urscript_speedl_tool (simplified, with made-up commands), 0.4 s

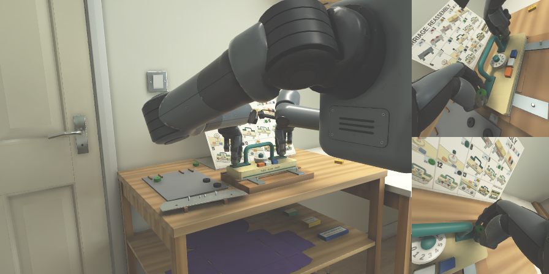R 268 279 1153, 0 100 -1, 17 1 99, 17, tips 16 31 123, 25 64 124, 6 65 124, -13 40 59. L 89 276 1054, -2 100 0, -21 -1 -98, 16, tips 17 -31 123, 25 -64 124, 6 -65 124, -13 -42 57. Base. Camera 356, -1 18 98, 100 4 0

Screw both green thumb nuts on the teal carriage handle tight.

right: speedl(in_tool([0.001, -0.001, 0.002, 0.01, 0.00, -0.63]), a=5)
right: rq_move(206)
right: set_thumb([-0.008, -0.052, 0.018])
right: set_index([0.003, 0.029, 0.008])
right: set_middle([0.000, 0.026, 0.009])
right: set_ring([0.000, 0.000, 0.003])
left: speedl(in_tool([0.000, -0.001, 0.002, -0.01, 0.00, -0.62]), a=5)
left: rq_move(201)
left: set_thumb([-0.004, 0.053, 0.019])
left: set_index([0.001, -0.024, 0.007])
left: set_middle([0.000, -0.028, 0.010])
left: set_ring([0.000, 0.000, 0.000])
set_base([0.000, 0.000, 0.000])
